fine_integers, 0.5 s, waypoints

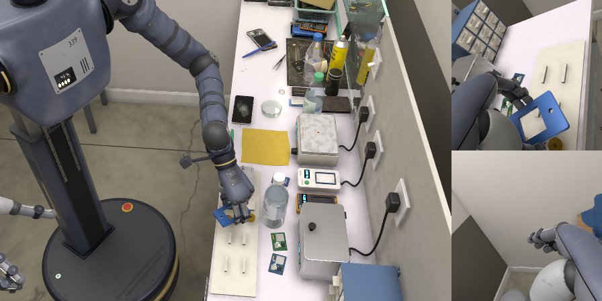R 460 -371 500, 76 36 -54, 45 -89 3, 96, tips 15 -12 123, 21 106 124, 4 106 125, -13 107 122, -28 104 102. L 521 93 87, 1 -2 -100, -92 40 -2, 54, tips 15 -12 124, 23 -81 126, 7 -81 126, -10 -43 56, -22 -42 51. Base. Camera 896 -499 1097, -38 56 -74, 83 56 1
45954,-37140,49983,-25209,-6241,-13932,9600,1494,-1202,12307,2112,10564,12424,395,10633,12533,-1255,10668,12163,-2815,10436,10223,52114,9276,8712,-17176,26288,-343,5359,1501,-1235,12445,2350,-8107,12566,653,-8082,12551,-996,-4258,5573,-2203,-4233,5077,0,0,0

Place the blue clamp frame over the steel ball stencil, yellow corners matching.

45972,-37190,49961,-25220,-6229,-13933,9600,1492,-1200,12307,2113,10562,12425,393,10631,12533,-1256,10666,12164,-2815,10434,10224,47381,20204,8846,-24820,19249,-375,3855,1525,-2393,12338,2303,-7605,12542,627,-7330,12421,-1006,-4277,5561,-2167,-4235,5065,3,1,-3
